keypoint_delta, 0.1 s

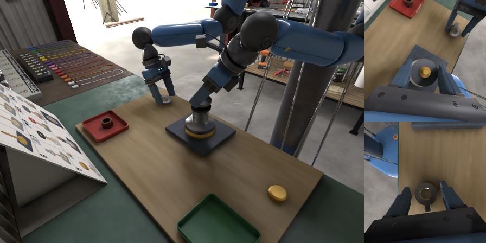R -75 404 704, 30 93 -21, -58 0 -81, 66. L 43 296 515, -51 82 26, 46 0 89, 57. Base. Camera 441, -2 60 80, 100 3 0

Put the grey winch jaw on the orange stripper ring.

R500499500484501478515501522 L500500500507500514493500487 B500500500
